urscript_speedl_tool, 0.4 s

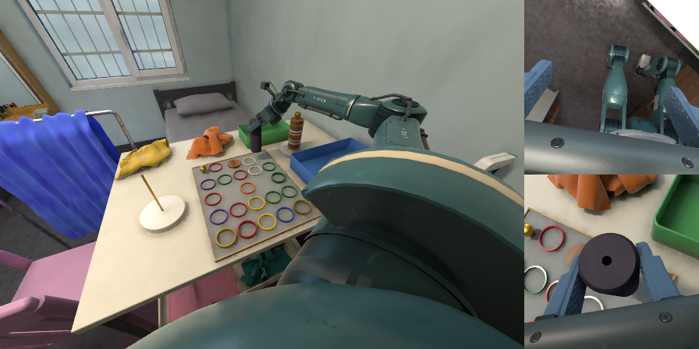R -30 313 667, -62 71 33, 47 -1 88, 48. L -391 146 -48, 0 100 0, 65 0 76, 110. Base. Head -50 41. Camera 490, 0 65 76, 100 0 0

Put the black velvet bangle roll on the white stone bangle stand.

speedl(in_tool([0.120, -0.194, 0.002, 0.25, 0.03, -0.26]), a=5) # right
rq_move(167) # right
speedl(in_tool([0.000, 0.000, 0.000, 0.00, 0.00, 0.00]), a=5) # left
rq_move(0) # left
set_base([0.000, 0.000, 0.000])
set_head([0.00, 0.00])
